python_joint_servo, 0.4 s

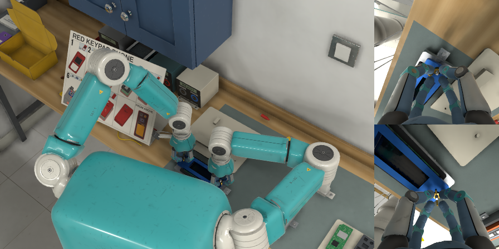R joints 80 44 -73 127 83 -89 -154, 330 -112 53, 1 0 -100, -29 -96 0, 16, tips 0 -15 123, 15 0 123, 0 15 123, -15 0 123. L joints 133 21 -127 107 -48 36 135, 376 37 55, 0 0 -100, 50 86 0, 17, tips 0 15 124, 15 0 123, 0 -15 124, -14 0 123. Torso joints 341. Base. Camera -496 -385 1426, 57 26 -78, 37 -93 -4
right.servo_j([1.392, 0.768, -1.271, 2.219, 1.447, -1.556, -2.690])
right.gripper.move(0.016)
right.move_thumb(0.000, -0.015, 0.123)
right.move_index(0.015, 0.000, 0.123)
right.move_middle(0.000, 0.015, 0.123)
right.move_ring(-0.015, 0.000, 0.123)
left.servo_j([2.315, 0.362, -2.221, 1.871, -0.845, 0.626, 2.350])
left.gripper.move(0.017)
left.move_thumb(0.000, 0.015, 0.124)
left.move_index(0.015, 0.000, 0.123)
left.move_middle(0.000, -0.015, 0.124)
left.move_ring(-0.014, 0.000, 0.123)
torso.move(0.341)
base.move(0.000, 0.000, 0.000)

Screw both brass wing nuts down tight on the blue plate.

right.servo_j([1.346, 0.757, -1.240, 2.215, 1.423, -1.585, -1.915])
right.move_thumb(0.000, -0.014, 0.123)
right.move_index(0.014, 0.000, 0.123)
left.servo_j([2.204, 0.428, -2.104, 1.878, -1.060, 0.733, 1.718])
left.move_thumb(0.000, 0.015, 0.123)
left.move_ring(-0.014, 0.000, 0.122)
